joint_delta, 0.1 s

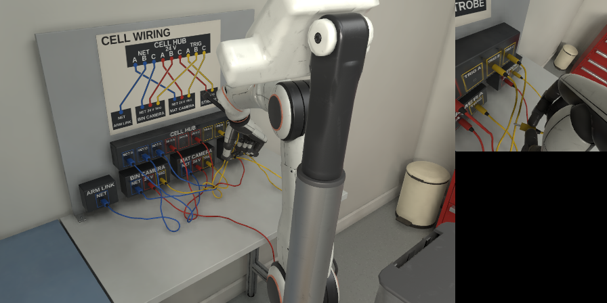R joints 22 7 105 -38 52 62, 600 -255 130, 21 20 -96, 19 -97 -17, 0, tips 23 53 154, 26 78 157, 9 63 89, -14 61 79, -31 60 72. Torso joints 429. Base. Camera -288 468 772, 69 -55 -47, -62 -79 1

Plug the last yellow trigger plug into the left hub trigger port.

R462500487413460716500t505523488i505478487m500500501r500500499l501499501 B500500500
